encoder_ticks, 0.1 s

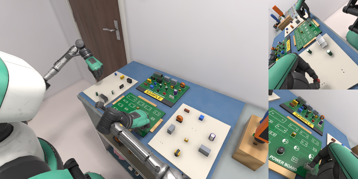R joints 90 50 -79 142 39 -97 88, 445 -92 47, 10 1 -100, 99 -7 10, 6, tips 15 31 125, 16 60 124, 6 44 74, -9 40 66, -21 39 59. L joints 63 55 -22 84 99 -105 -69, 528 337 74, 0 1 -100, -1 100 1, 0, tips 15 -36 124, 17 -54 126, 7 -45 62, -10 -43 56, -22 -42 51. Torso joints 126. Base. Camera 219 -349 551, 51 57 -64, 69 -72 -10
3069,2622,1154,3661,2494,942,3054,6,15,31,125,16,60,124,6,44,74,-9,40,66,-21,39,59,2768,2676,1795,2999,3170,857,1263,0,15,-36,124,17,-54,126,7,-45,62,-10,-43,56,-22,-42,51,126,0,0,2048

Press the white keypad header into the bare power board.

3088,2616,1150,3653,2532,936,3053,7,15,32,125,15,63,125,6,44,73,-10,40,66,-21,39,59,2774,2675,1794,2998,3170,854,1266,0,17,-49,120,18,-42,121,7,-45,62,-10,-44,56,-21,-42,51,125,0,0,2048
